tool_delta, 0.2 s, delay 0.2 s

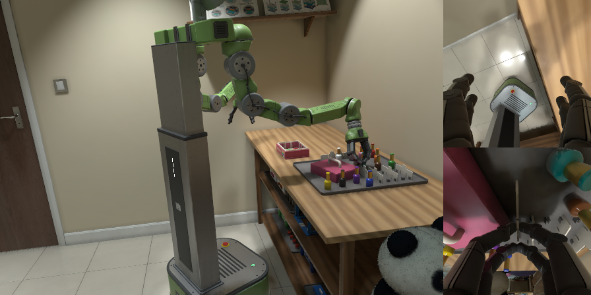R 574 515 1414, 4 90 -43, 100 0 10, 0, tips 18 -6 147, 18 9 147, -18 5 146, -18 -7 146. L 90 435 2093, 0 100 0, 95 0 -31, 126, tips 18 74 147, 18 -74 147, -18 -74 147, -18 74 147. Base. Camera 581, -2 27 96, 100 8 0

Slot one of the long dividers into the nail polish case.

R484493428500500500500t500512494i500483492m500485493r500515492 L500500500 B500500500
